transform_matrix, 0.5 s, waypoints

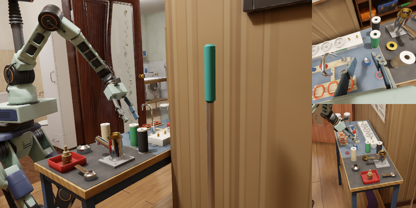R 578 82 112, 58 -30 -76, -45 -89 1, 56. Camera 1028 -974 365, -28 94 -17, 96 28 -5
matrix: 0.682 -0.449 0.578 0.578 -0.338 -0.894 -0.296 0.082 0.649 0.007 -0.761 0.112; gripper: 0.056

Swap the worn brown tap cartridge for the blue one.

matrix: 0.682 -0.449 0.577 0.584 -0.338 -0.894 -0.295 0.075 0.648 0.006 -0.761 0.076; gripper: 0.033
